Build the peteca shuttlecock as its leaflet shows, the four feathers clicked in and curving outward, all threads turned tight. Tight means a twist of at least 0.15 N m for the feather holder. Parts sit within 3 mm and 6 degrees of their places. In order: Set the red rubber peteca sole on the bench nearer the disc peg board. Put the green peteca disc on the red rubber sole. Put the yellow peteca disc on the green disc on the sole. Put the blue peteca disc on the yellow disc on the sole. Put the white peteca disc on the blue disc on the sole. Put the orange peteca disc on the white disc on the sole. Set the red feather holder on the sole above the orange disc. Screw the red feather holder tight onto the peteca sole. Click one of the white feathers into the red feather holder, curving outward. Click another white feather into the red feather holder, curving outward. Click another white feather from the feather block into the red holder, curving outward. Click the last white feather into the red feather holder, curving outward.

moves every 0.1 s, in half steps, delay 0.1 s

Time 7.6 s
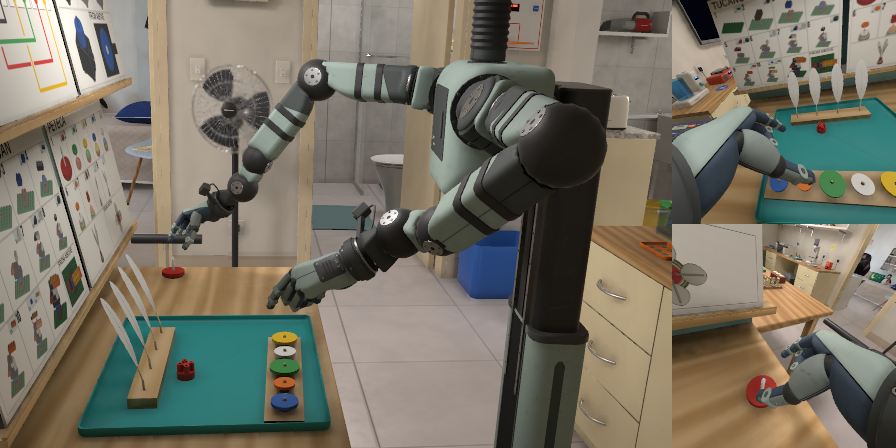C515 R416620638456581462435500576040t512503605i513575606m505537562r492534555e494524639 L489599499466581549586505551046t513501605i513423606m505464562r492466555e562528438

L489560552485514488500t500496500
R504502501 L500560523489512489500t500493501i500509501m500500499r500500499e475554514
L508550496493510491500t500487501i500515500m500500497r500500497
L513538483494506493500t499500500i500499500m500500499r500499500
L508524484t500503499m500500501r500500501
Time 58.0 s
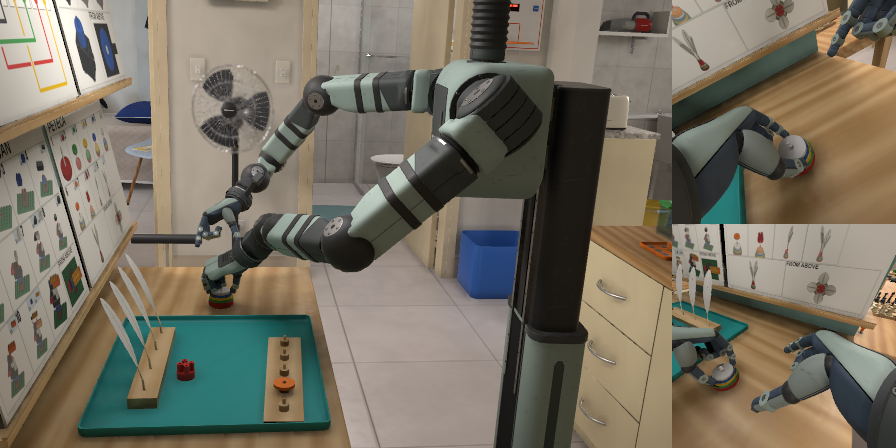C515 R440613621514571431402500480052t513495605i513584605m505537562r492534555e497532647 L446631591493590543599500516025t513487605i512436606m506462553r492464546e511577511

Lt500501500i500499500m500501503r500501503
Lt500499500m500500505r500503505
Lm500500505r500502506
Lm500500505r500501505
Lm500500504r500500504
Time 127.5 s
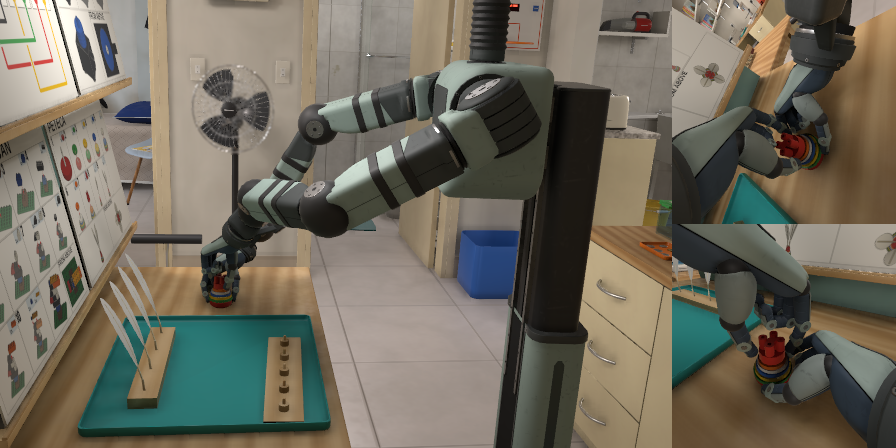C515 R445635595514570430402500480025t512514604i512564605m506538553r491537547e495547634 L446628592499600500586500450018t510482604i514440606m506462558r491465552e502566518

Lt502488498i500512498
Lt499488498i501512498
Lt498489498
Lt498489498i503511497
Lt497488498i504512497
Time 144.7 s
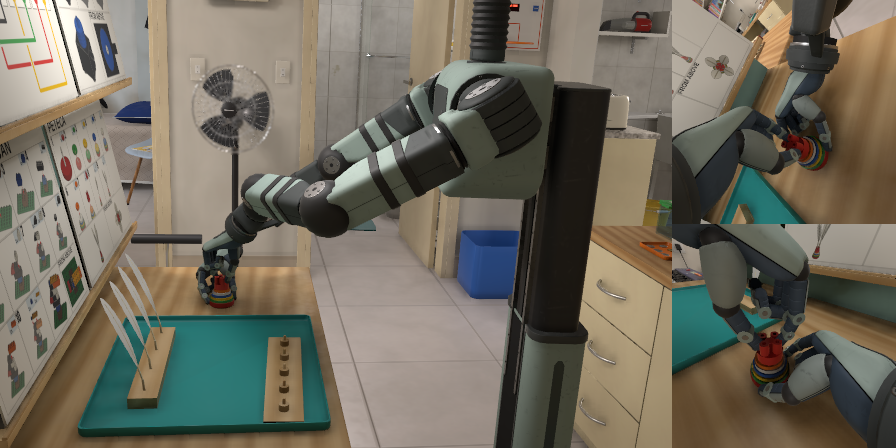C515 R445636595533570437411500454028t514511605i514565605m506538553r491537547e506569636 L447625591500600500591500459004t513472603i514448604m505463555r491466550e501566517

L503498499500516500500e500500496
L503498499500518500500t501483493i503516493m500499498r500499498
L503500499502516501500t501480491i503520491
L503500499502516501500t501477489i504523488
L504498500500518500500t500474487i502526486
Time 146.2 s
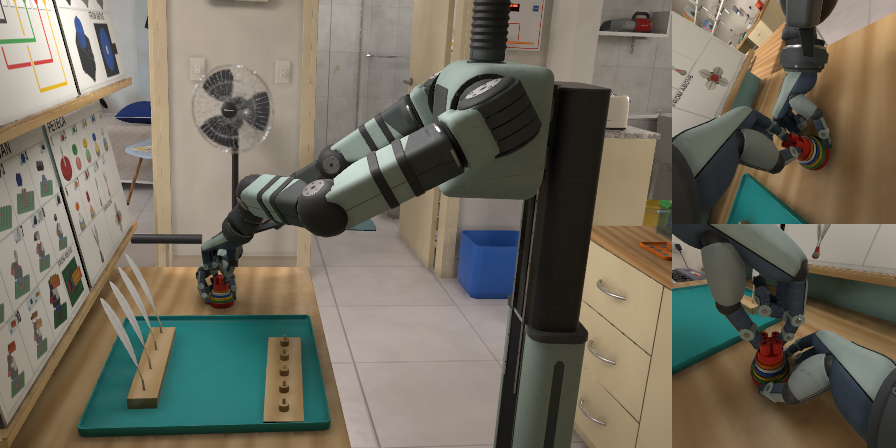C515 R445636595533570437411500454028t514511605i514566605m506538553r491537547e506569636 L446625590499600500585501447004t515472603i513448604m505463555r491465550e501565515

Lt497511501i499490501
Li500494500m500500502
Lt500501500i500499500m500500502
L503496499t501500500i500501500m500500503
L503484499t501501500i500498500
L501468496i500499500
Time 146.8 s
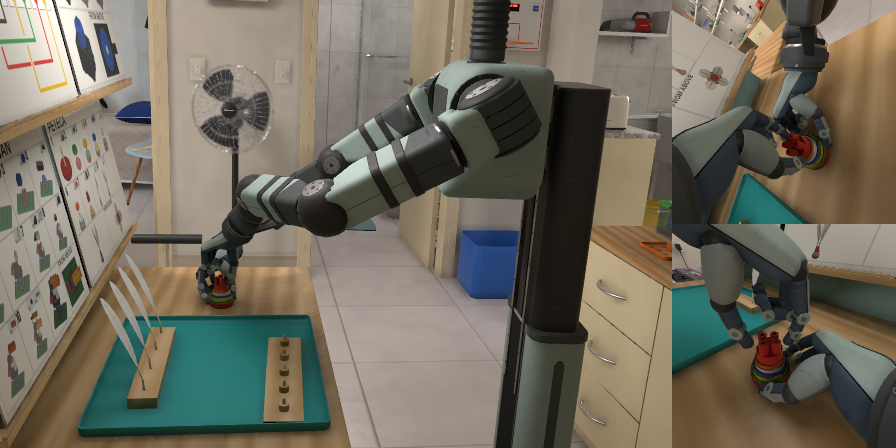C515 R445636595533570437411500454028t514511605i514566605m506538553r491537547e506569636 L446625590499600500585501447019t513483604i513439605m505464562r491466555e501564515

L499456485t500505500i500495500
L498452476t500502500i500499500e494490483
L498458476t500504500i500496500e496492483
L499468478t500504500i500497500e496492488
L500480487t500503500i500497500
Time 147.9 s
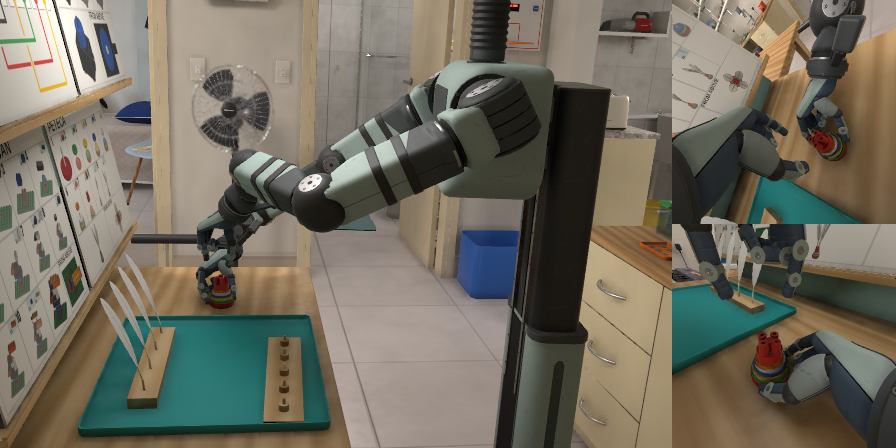C515 R445636595533570437411500454028t514511605i514566605m506538553r491537547e506569636 L445613586499600500585501447031t513491605i513430606m505464565r491466555e499561511

Lt500518498i506484498m500458537
Li505489498m501452523
Lm501469507
Lt500503499m501484500
hold
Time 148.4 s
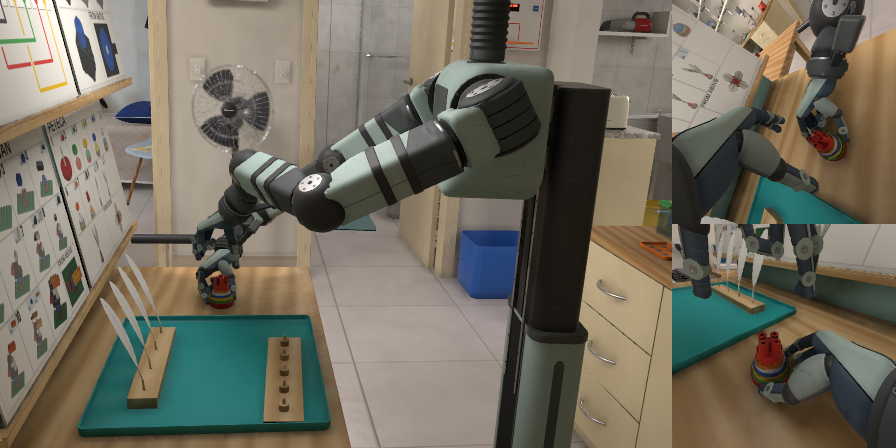C515 R445636595533570437411500454028t514511605i514566605m506538553r491537547e506569636 L445613586499600500585501447081t513509603i519411604m505415605r491466555e499561511

hold
Lm500499500
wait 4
Rt502532491i502470491 L500476487
Rt501513498i500488498 L498452476
Rt500499500i500501500 L495428462
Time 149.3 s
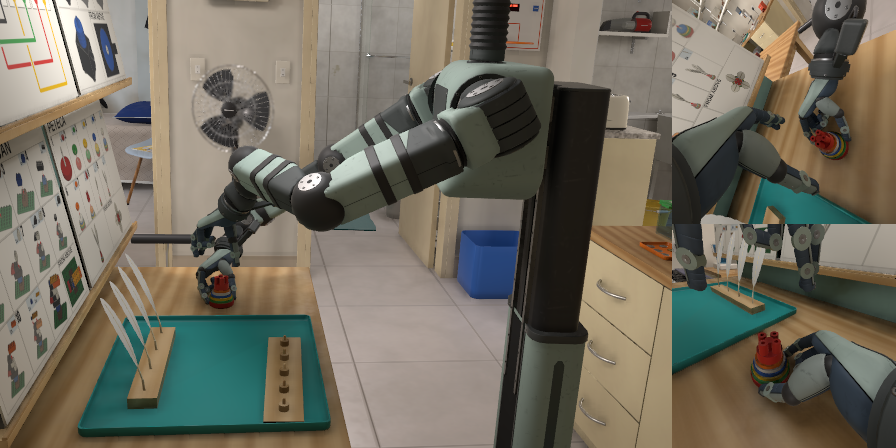C515 R445636595533570437411500454028t514511605i514566606m506538553r491537547e506569636 L445610584499600500585501447081t513510603i520411604m506410605r491466555e499561510

L494414453t500499501i500501501m500502500
L491412437503494497500m500501500
Rt500500499i501500500 L490424424508488495500t500495501m500501500e487442442
Rt500498500i500502500 L487450408515482488500t500495501i501503500m500504500e496440419
Rt500494499i500506500m500499502r500499502 L485472396518478485500t500494502i500502501m500503501e508448409
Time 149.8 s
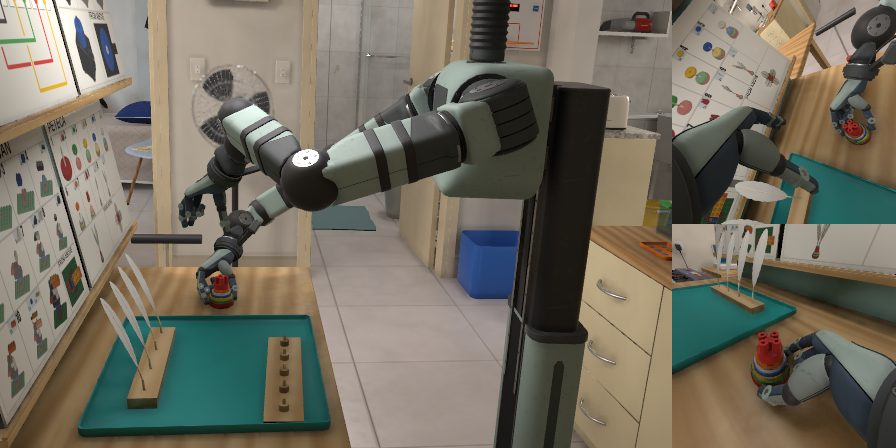C515 R445636595533570437411500454033t514508604i515569606m506538553r491537547e506569636 L442589567503600506589501454081t513507604i520415606m506413605r491466555e495547495

Rt499492500i499510500m500500505r500499504 L483490396521474482500t500483503i500507502m500509501r500500498e522480418
R504496500500502500500t499493500i499511500m500500505r500499504 L483496402521474482500t500501500i500499499m500502500r500500501
R503498503502508501500i499506500m500500505r500499505e504504501 L486500416518478485500t500502499i500501499m500503499r500500501
R506496502500510500500i499501499m500499504r500499504e509512503 L489500432514480490500t500504498i500503498m500503499
R510490497496508500500t499500500i499498500m500499504r500499503e516518508 L492500441512482490500t500499499i500504499m500505500e518492464
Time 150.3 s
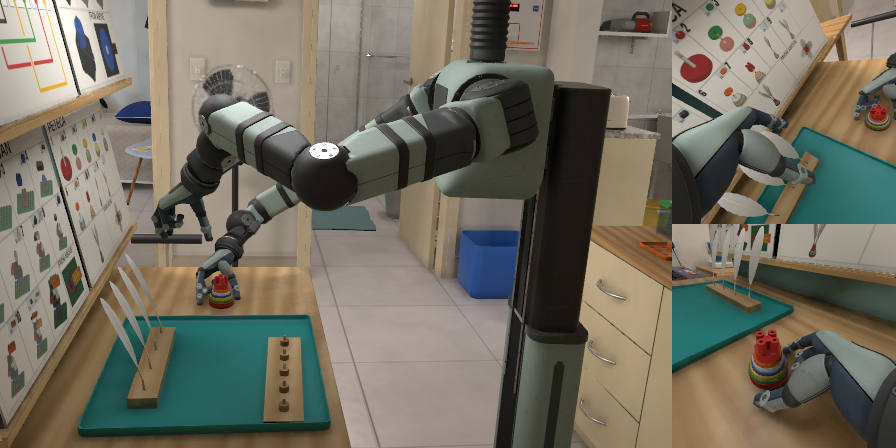C515 R444636596530571437410500457047t513500604i513581606m506537559r492535553e506569636 L438588545512596524596495472070t513502605i519420607m505419605r491466555e500545480

R511490498t500501500i500498500r500499502e514516509 L491500433515482488500t500496499i501504498m500505500e518486462
R510494497498502499500i500498500 L486498416518478487500i501500499m500505500e524490460
Ri500499500 L490500428515480488500t500496500i500503500m500505500e519498471
R505496498 L496500464t500495500i500502500m500502500
Lt501484500i499508500m500507499r500500498
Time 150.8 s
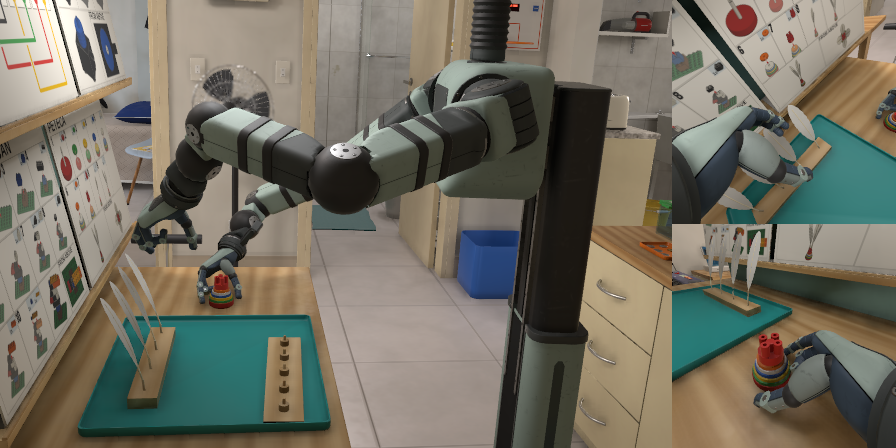C515 R445635595529570434408500460044t513500604i513578605m506536562r492534555e509572637 L435588528516591538598487488059t513497604i520426606m505426605r491466556e506543469

L501498503500500500500t500499500i500500499m500501500r501500500
Lt500495500i500503500m500503500
Lt499505500i500498500m500498501r500500501
Lm500498500
L501498496500498500500t500499500i500502500m500502500
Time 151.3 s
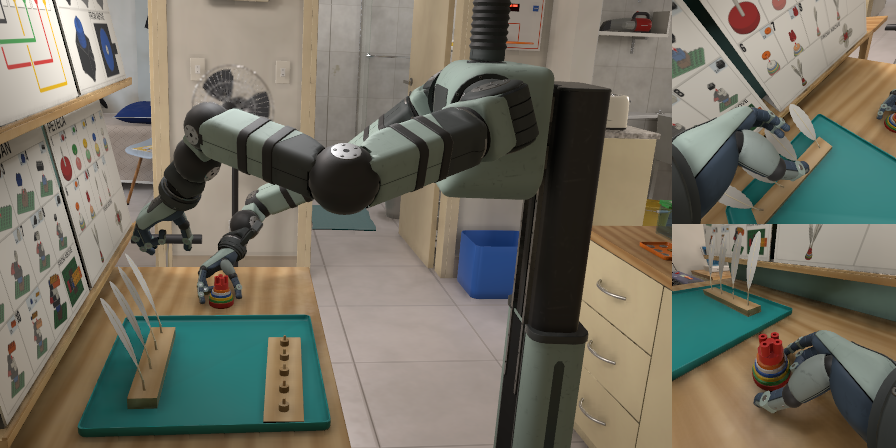C515 R445635596529570434408500460044t513500604i513578605m506536562r492534555e510573638 L435588528516591539598487488050t513491605i520429605m505429605r492466555e506543469

L499498480505494498500t500494500i500507500m500507500
L496498458509488493500t500490500i500510500m500510500
L493500433515482488500t500489500i500511500m500511500
L488500419518478487500t500489500i500511500m500511500
L487502410520476486500t500495499i500503499m500503499
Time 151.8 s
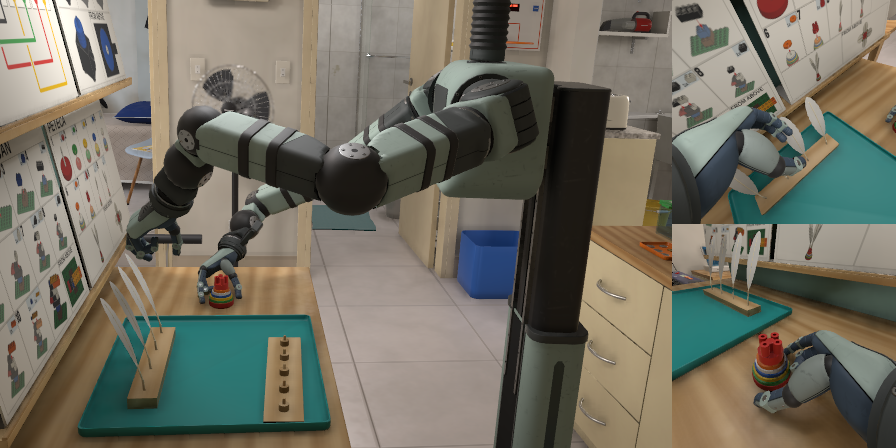C515 R445635596529570434408500460044t513500604i513578605m506536562r492534555e510573638 L433588518517586547598482497029t513482605i520440605m505440605r492466556e509542466

L486500407521474484500t502482494i499510497m500510496r500500498
L487500410521474484500t500499500i500502500m500502500r500501500
L487500410519474484500t500495499i500502500m500502500r500500499
L488504412518474485500t501485494i499507498m499507497r500499498
L488508417518476485500t500501500i500499500m500500501r500500501
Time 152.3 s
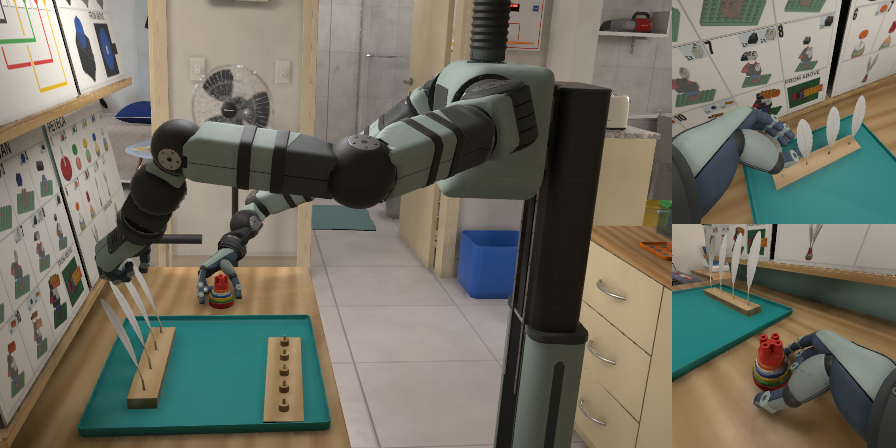C515 R445635596529570434408500460044t513500604i513578605m506536562r492534555e510573638 L428588492515572568592466517006t513467602i519449604m505449603r492466554e510538463

L491522433515482488500t499509503i501497502m500497502
R504496501 L493532450510486491500i501495502e452478559
R499490508 L497544467504490495500e460496556
R496482516 L499544474e476512542
R493476519 L504546484500498500500
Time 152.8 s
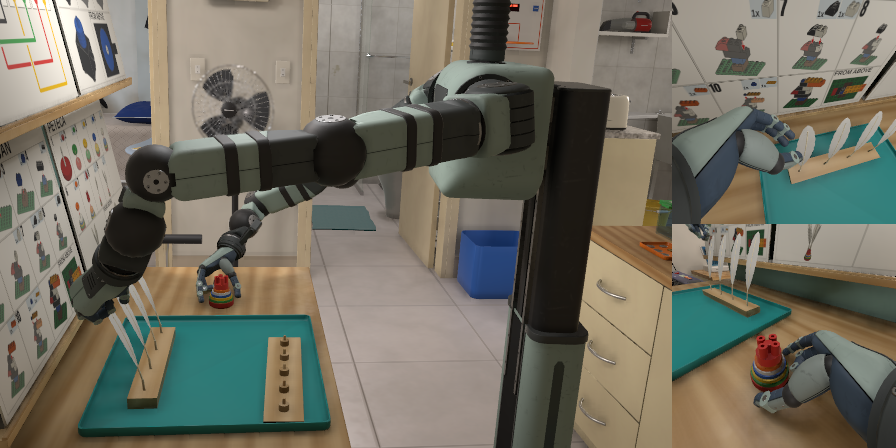C515 R444634596529570434408500460044t513500604i513578605m506536562r492534555e509572638 L426596479511565575588458523017t512476605i520446605m505446605r492467556e502534473

R494476517t500499500i500501500 L505540491
R496478511 L506530496
R499484508 L506518500500500500500
R502490505
R505494504
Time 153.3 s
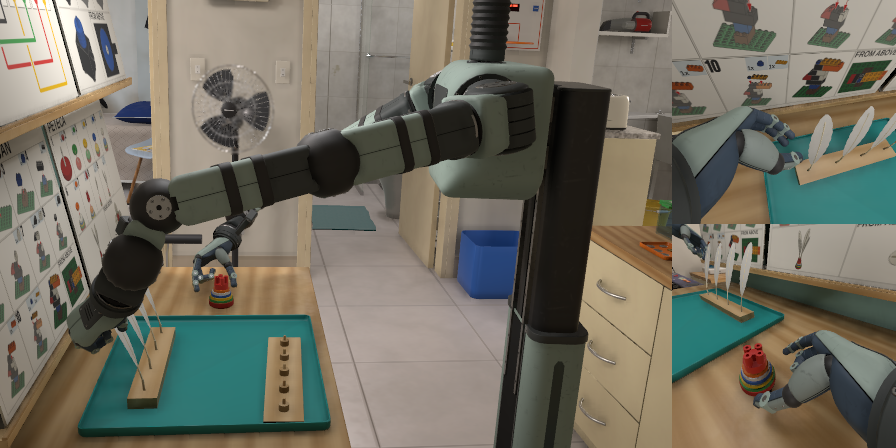C515 R441630600529570434408500460046t513499604i513579605m506536562r492534555e505565639 L425604477511565575588458523018t512476605i520446605m505446605r492467556e501539476

L506498502
hold
hold
hold
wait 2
R504496500500502500500e494494498
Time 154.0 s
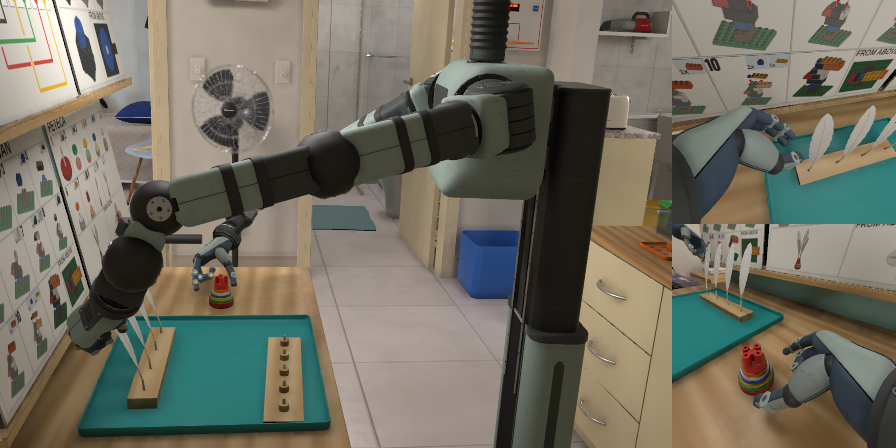C515 R441630600529570434408500460046t513499604i513579605m506536562r492534555e504565639 L425604477511565575588458523018t512476605i520446605m505446605r492467556e501540476

R501496503500504500500e490486498
R496496505497508501500e487478500
R495498507497512501500
R498498506497512501500
R500498506499514502500
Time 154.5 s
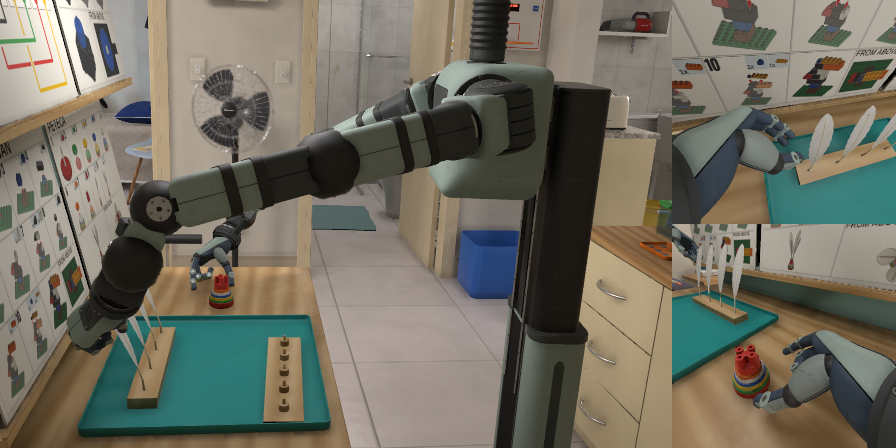C515 R439630601524569432406499466046t513499604i513579605m506536562r492534555e501558638 L425604477511565575588458523018t512476605i520446605m505446605r492467556e501540476

R504498506499514502500e483456500
R509496503502514501500
R516498502503514499500e484458503
R519498501503512499500e490462503
R522496499503510499500e492470505
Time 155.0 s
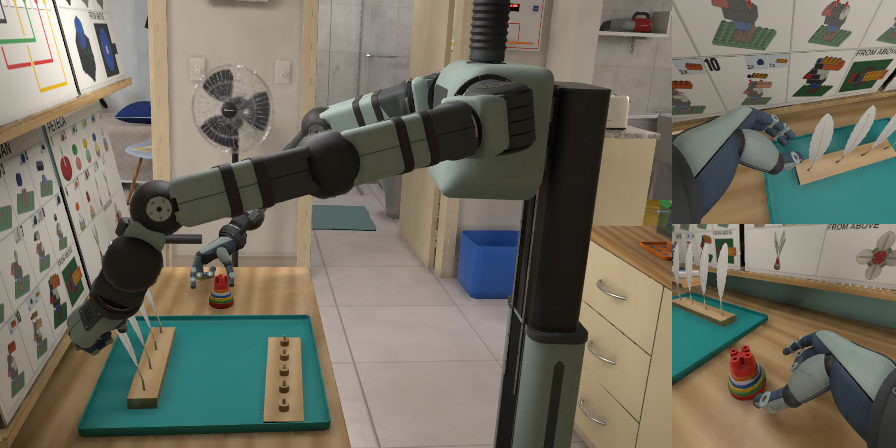C515 R440630602516569430403499477046t513499604i513579605m506536562r492534555e496548638 L425604477511565575588458523018t512476605i520446605m505446605r492467556e501540476

R520496499503506499500
R518496498503504499500
R513498499
R506498500502502501500
hold
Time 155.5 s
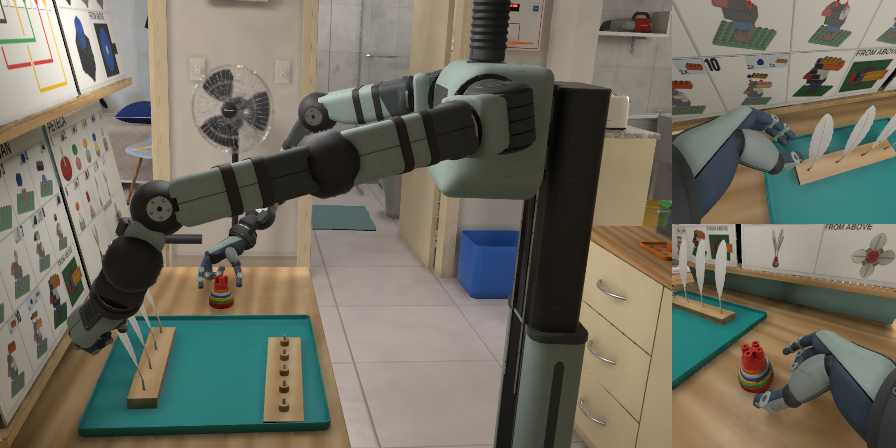C515 R444630601513571430402500482046t513499604i513579605m506536562r492534555e495541638 L425604476511565575588458523018t512476605i520446605m505446605r492467556e501540476

R502498501500500500500
hold
hold
hold
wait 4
Le506498489
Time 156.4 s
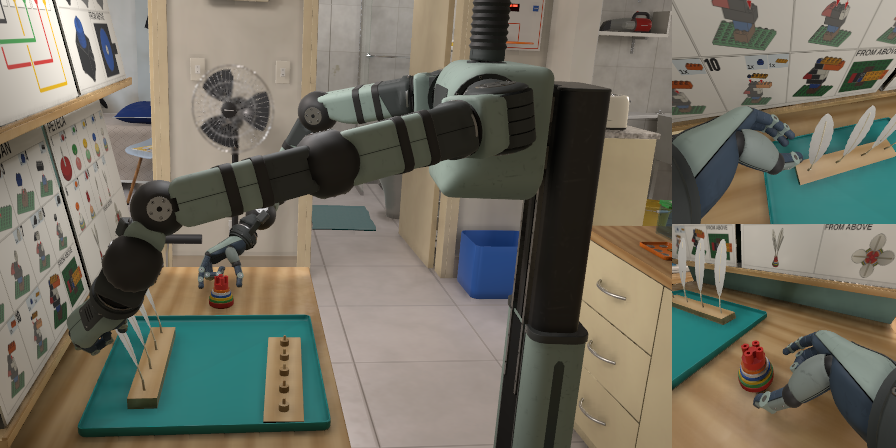C515 R444630601512571430402500483046t513499604i513579605m506536562r492534555e495541638 L425604477511565575588458523018t512476605i520446605m505446605r492467556e501540476

Le515494471
Le519492466
Le516490474
Le511490483
Le507490488
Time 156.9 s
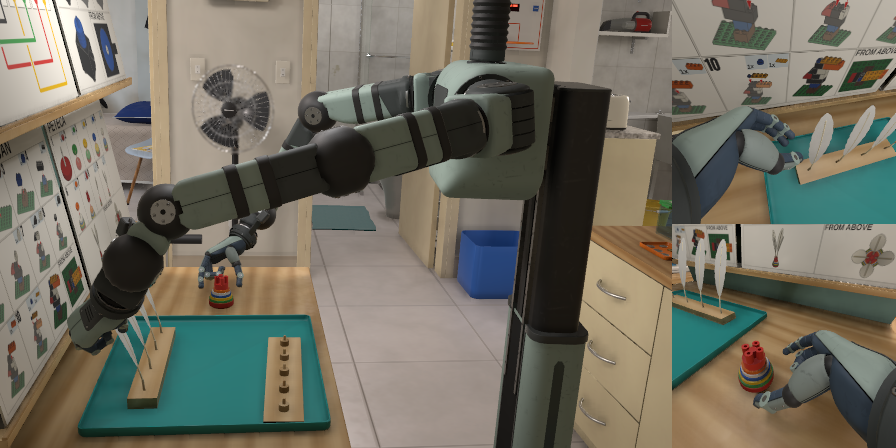C515 R444630601512571430402500483046t513499604i513579605m506536562r492534555e495541638 L426604477511565575588458523018t512476605i520446605m505446605r492467556e505537468

hold
hold
hold
R505502498500508500500 L501508520
R507504494500514500500 L498516535
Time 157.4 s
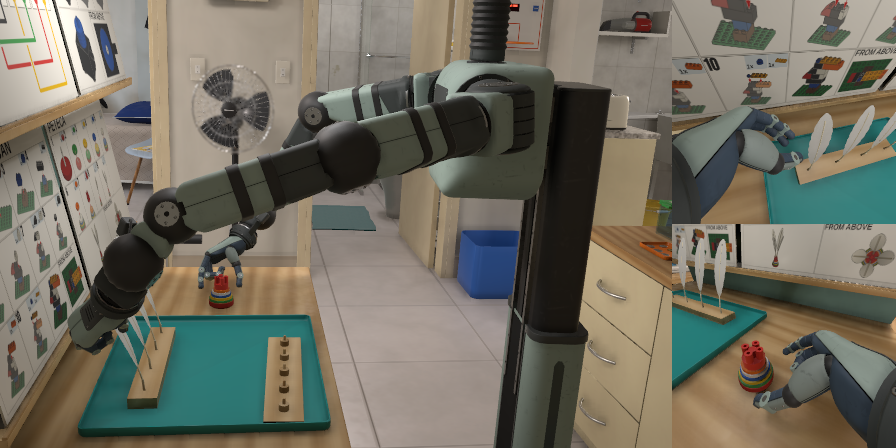C515 R444630601512571430401500483046t513499604i513579605m506536562r492534555e495541638 L425604477511565575588458524018t512476605i520446605m505446605r492467556e506536467

R509508488500520500500 L498514544
R509510488500524500500 L498508540502500501500
R511512487499526502500 L499504538
R509512486499526502500 L499502536t500497500i500502500m500502500
R509512486500526500500 L502498524t500494500i500505500m500505500
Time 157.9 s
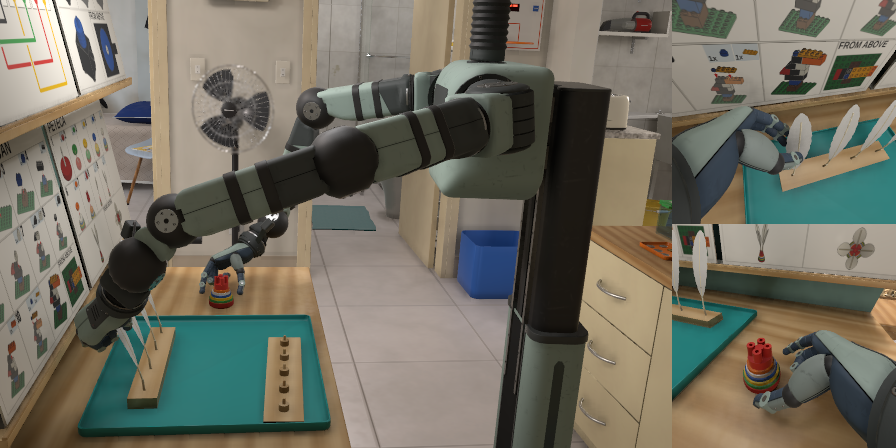C515 R446633597498571429400500503046t513499604i513579605m506536562r492534555e494538636 L424608487511564576588458523018t512476605i520446605m505446605r492467556e506537468

R509510488500526500500 Lt500494500
R508508490500522500500 Lt500494500i500505500m500505500
R507506492500516500500 Lt500494500i500505500m500505500
Lt500494500i500505500m500505500
Lt500494500i500506500m500505500
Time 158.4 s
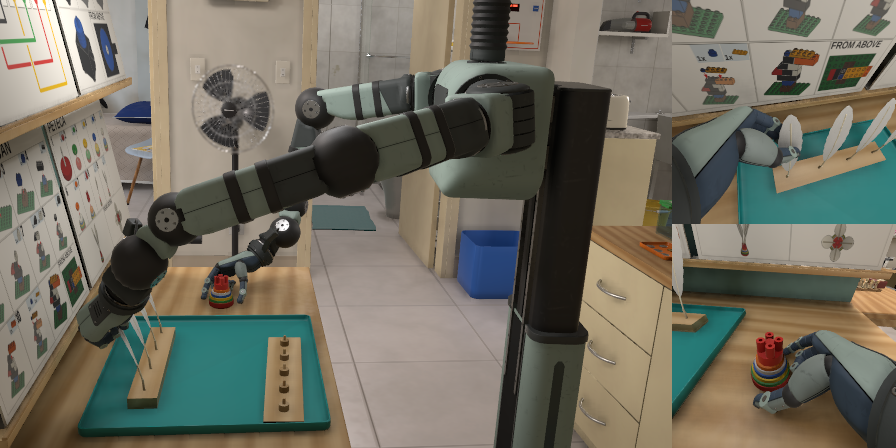C515 R447635595485571431402500522046t513499604i513579605m506536562r492534555e493538634 L424608489511564576588458523002t512468605i520453606m505453605r492467556e506537468

R502500501 Lt500497498i500502499m500501499
Rt500505500i500497500 Lt501493497i499503498m500502498r500499498
Rt500506500i500495500 Lt501488495i499503498m500504497r500500497
Rt500506500i500495500 Li499504498
Rt500505500i500495500 Lm499505498r500500498
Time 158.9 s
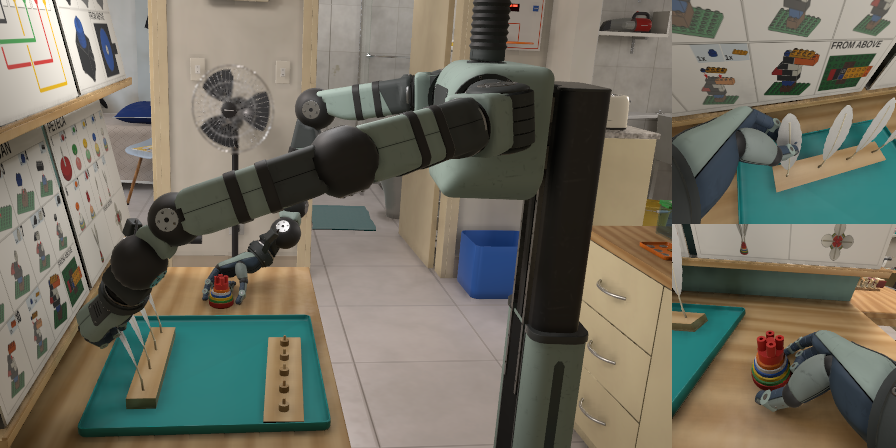C515 R447635595485571431402500522040t513504604i513576605m506536562r492534555e493539634 L424608489511564576588458523000t512465604i520455605m506455605r492466554e506537468

Rt500505500i500495500 Lr500500498
Rt500504500i500495500 Lr500500498
Rt500504500i500495500 Lr500500498
Rt500504500i500495500
Rt500501500i500499500 Lr500500498
Rt500505500i500495500m500500499r500500499
Rt501510499i501491499m500500497r500500498
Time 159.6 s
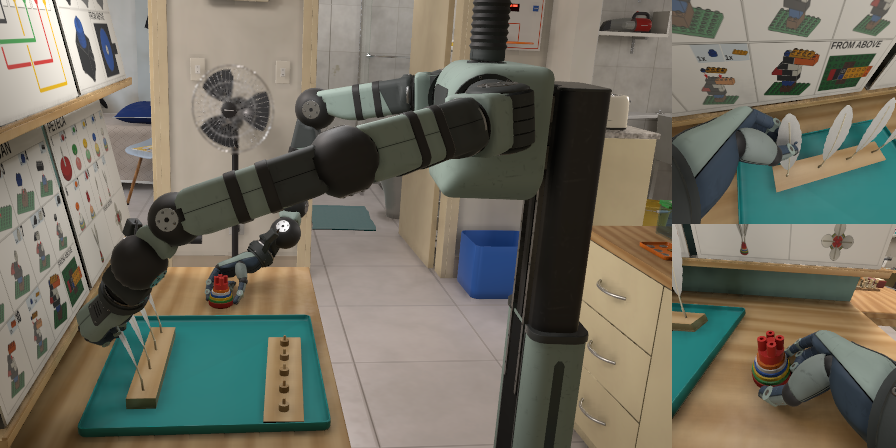C515 R447635595485571431402500522031t513509604i513569605m506536562r492534555e493539634 L424608489511564576588458523000t512465604i520455605m505455605r492466550e506537468

Rt501512499i501489499r500500497 Lr500499498
Rm500500497
Rt501513499i501488499m500500497r500500498
Rr500500498
Rm500500497r500500498 Lr500499499
hold
Rm500500497r500500498
hold
R501500503 L504496506
Rm500501499r500501498
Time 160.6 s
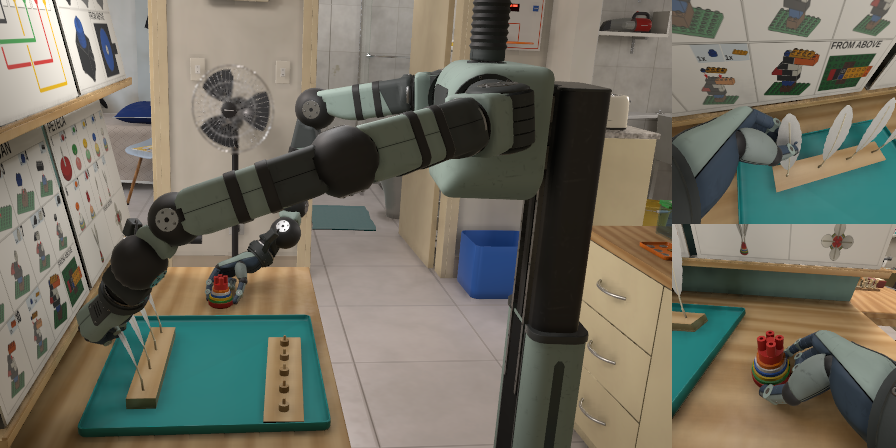C515 R447635595485571431402500522029t513511604i513568606m506536554r492534549e493539634 L424608489511564576588458523000t512465604i520455605m505455605r492464546e506537468

R501500503500502500500
hold
hold
R502500501500508500500r500501500 L501482503
R504500501500516500500 L501466503
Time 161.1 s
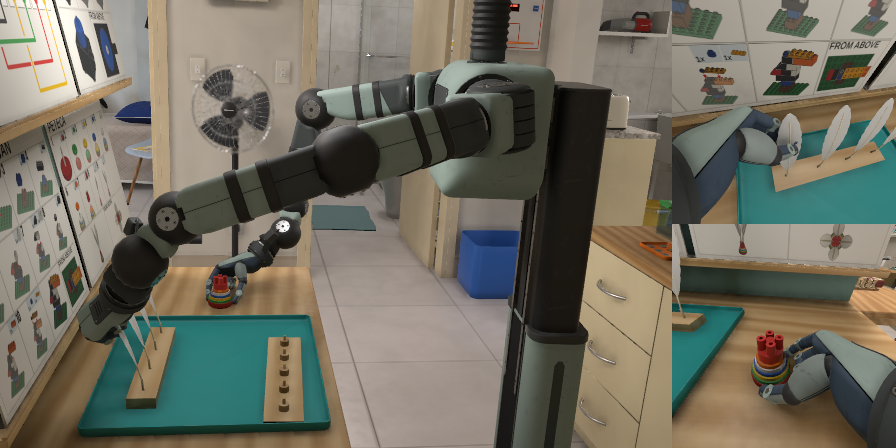C515 R447635595484571431403500523029t513510604i513567606m506537553r492535547e493539634 L424608489511564576588458523000t512465604i520455605m505455605r492464546e506537468

R506500500500526500500 L507454503
R508500501500532500500 L516452504
R509500499500536500500 L528442510
R509502499500538500500 L538436525498498499500
R509502499500538500500 L535448556497490501500
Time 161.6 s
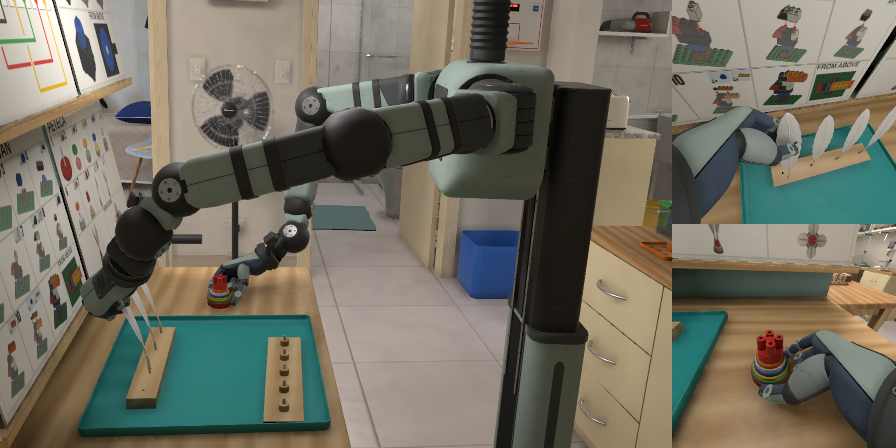C515 R447636595469571437411500545029t513511604i513568606m506537553r492536547e493538635 L426597490511564576588458523000t512465604i520455605m505455605r492464546e510530462

R510502497500538500500 L525470588499482504500
R510502497500538500500 L515488608499480504500
R508502496500538500500 L509494612499478504500
R506504496500538500500 L509498614499478504500
R506504496500538500500 L509498612499476504500
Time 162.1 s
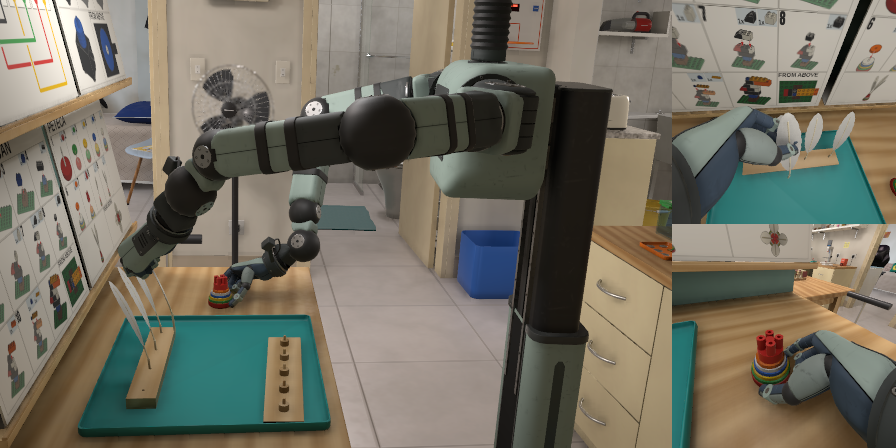C515 R448635594449571451431500572029t513511604i514568606m506537553r492536547e496546640 L431590511498566575584460537000t512465604i520455605m505455605r492464546e514526457

R508504496500538500500 L509498612499476504500
R508504496500538500500 L510498610499478504500
R506504496500536500500 L510498610497478503500e444508571
R506504496501534498500 L507498612496476505500
R506504496501528498500 L508498612498476506500i498505498m500506497r500499500
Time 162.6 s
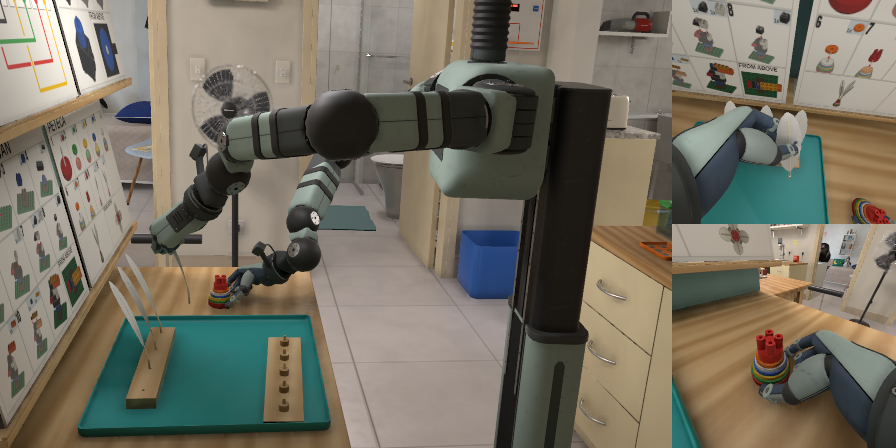C515 R448635593435570471459500591029t514511604i514568606m506537553r492536547e505564641 L433589540481567572576464554000t512465604i520455605m505455605r492464546e503526470

R505504498500520500500 L508496612499478504500
R504504500500510500500 L509498608499478504500
R503504499 L510500600499478504500
L512500581499484504500e483514598
L516498561499490502500
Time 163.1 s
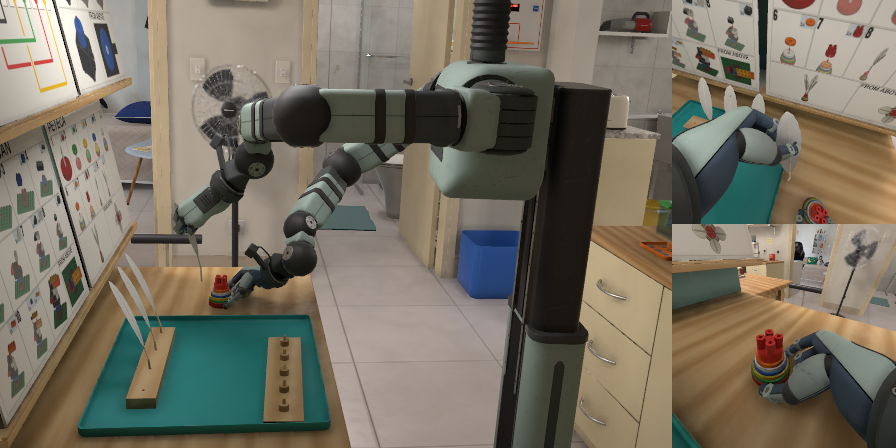C515 R448635593432571481473500596028t514511604i514567606m506537553r492536547e509572638 L434589568464567565565468569000t512465604i519455605m505455605r492463546e491527499

L520500544500494500500
L525502537500496500500
L529502532
Rt498511499i500488498r500501499 L528502528
L518500515
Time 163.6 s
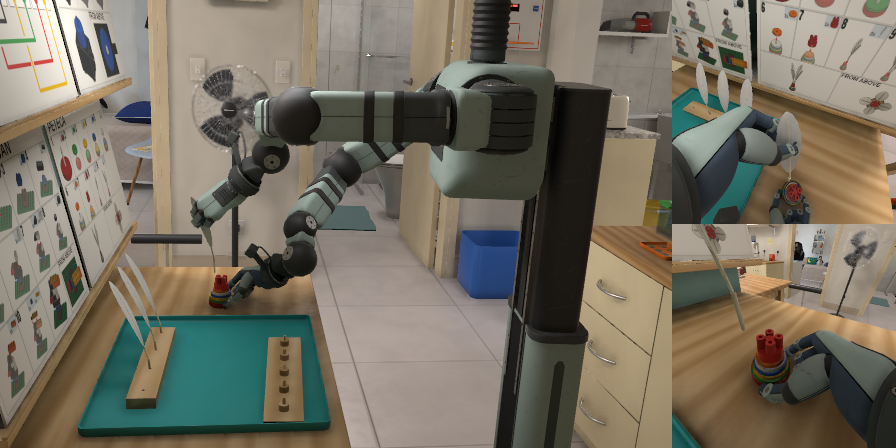C515 R448635594432571481473500596028t514511605i514567606m506537553r492536547e509572638 L439590581460567563561468573000t512465604i519455605m505456605r492463546e490529513

L509500505
hold
hold
hold
hold
L500500496
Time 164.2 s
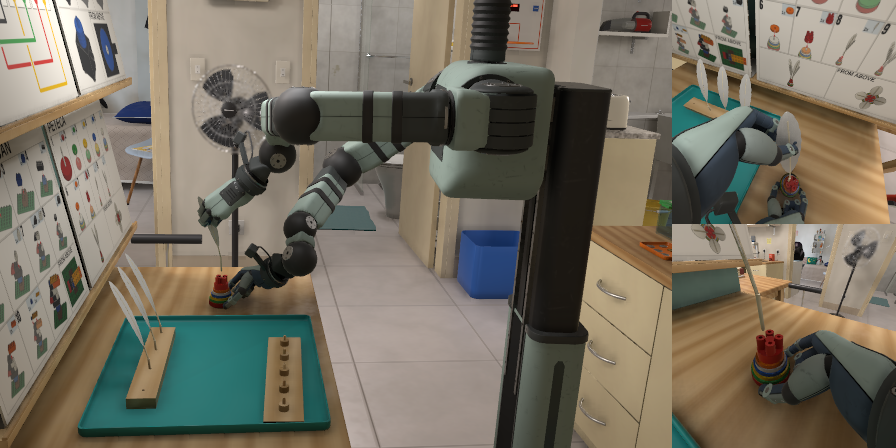C515 R448635594432570481473500596028t514511605i513566605m506537553r492536546e509572638 L441590583460567563561468573000t512465604i519455605m505456605r492463546e490529515

hold
hold
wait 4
L500504504497504503500
L500508511493508506500
L499508515493510508500
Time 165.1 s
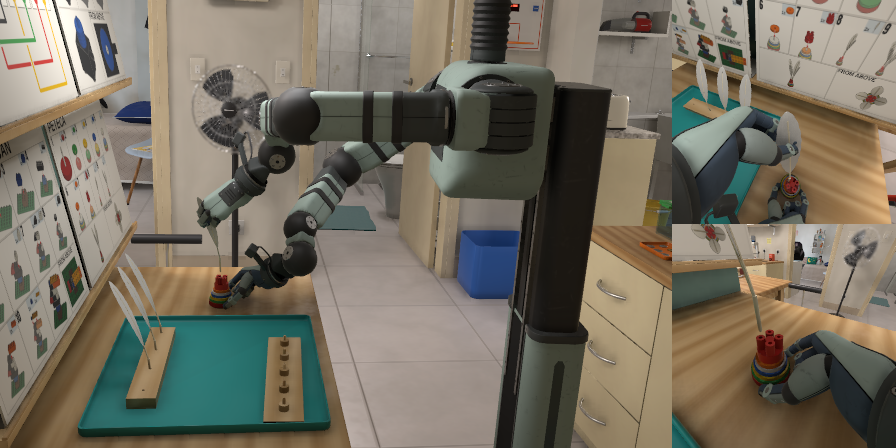C515 R448635594432571481473500596028t514511605i513566605m506537553r492536546e509572638 L441591583460567562562470572000t512465604i519455605m505456605r492463546e490529515

L500508513495508507500
Rt498513498 L500508506
L502508501499502502500
L503508499
L503508499
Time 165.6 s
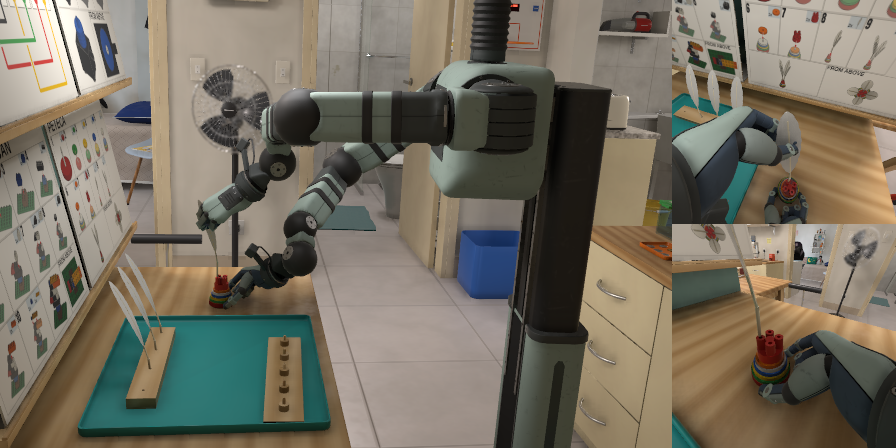C515 R448635594432571481473500596028t514511605i513566605m506537553r492536546e509572638 L440593586461568562567475570000t512465604i519455605m505456605r492463546e490530517

hold
hold
hold
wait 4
Rt497511499 L503506499500502500500t501486494i499507497m500508495
L503514499t501484493
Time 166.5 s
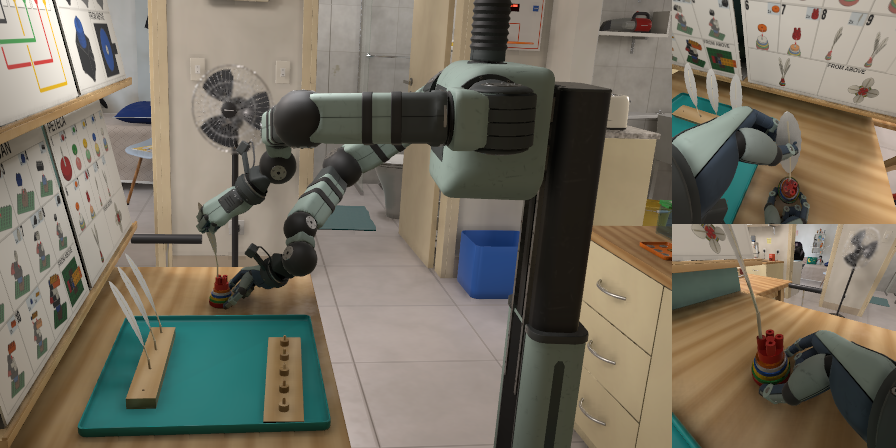C515 R448635594432571481473500596028t514511604i513567605m506537553r492536546e509572638 L440594586461568562567475570000t512465604i519455605m505456605r492463546e490531517

L503516497502502501500i499508497m499508495
L503514499i499507497
L503512499
L504516500
L503520499m499508496
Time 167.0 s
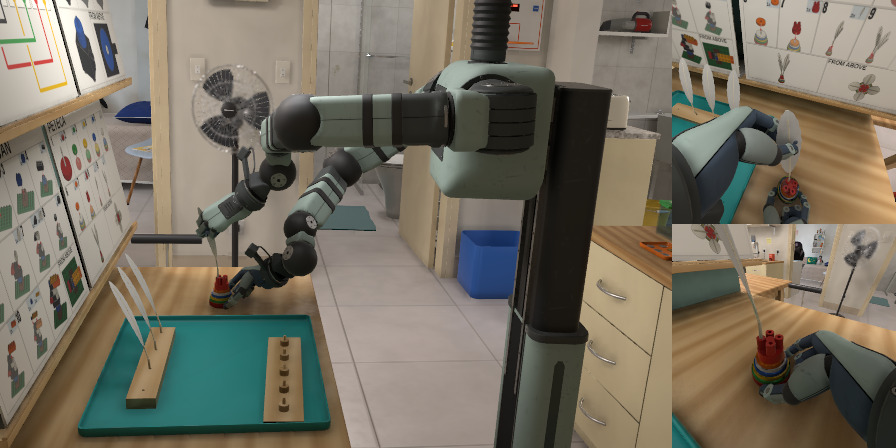C515 R448635594432570481473500596028t513511605i513567605m506537553r492536546e509572638 L440597586461567563568475568000t513464604i520456605m505456604r492463546e491532516

L503522499
L504520500
hold
hold
hold
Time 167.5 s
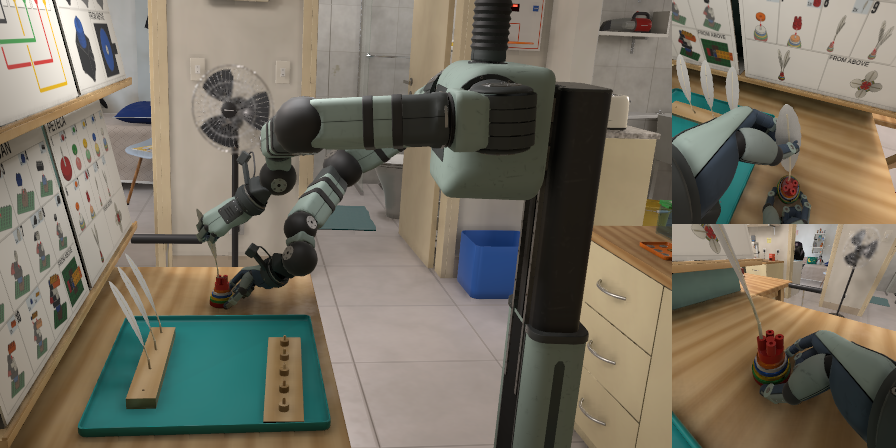C515 R448635593432570481473500596027t513512605i513566605m506537553r492536546e509572638 L440599586461567563569475568000t515464604i520455605m505456604r492463546e491533516

L503498499t497485493
L503488499500500500500
L500486500
hold
hold
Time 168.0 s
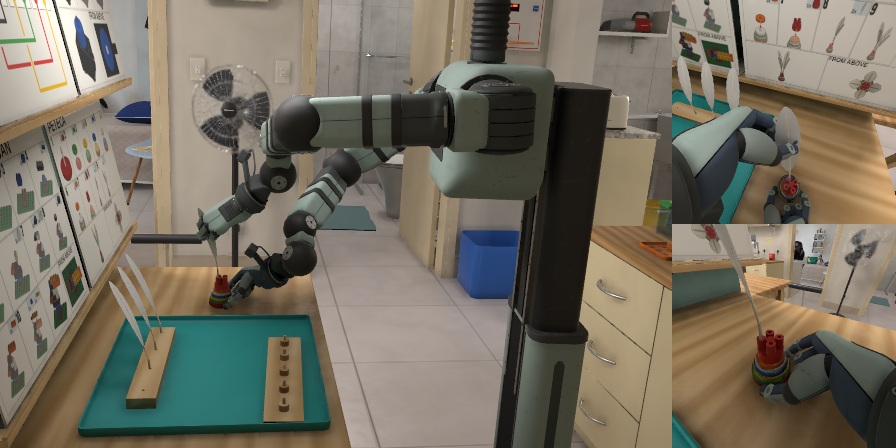C515 R448635594432570481473500596028t513511605i513566605m506537553r492536546e509572638 L440598586461567563569475568000t513464604i520455605m505456604r492463546e491532516

hold
R503498499500500500500
L503494497
hold
hold
